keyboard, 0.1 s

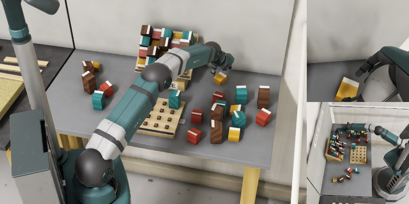R 229 1203 1541, -16 95 27, 86 1 51, 32, tips 15 14 124, 15 79 125, 6 43 74. Base. Camera 1270, -3 66 75, 100 4 0

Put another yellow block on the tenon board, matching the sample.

> d1 f1
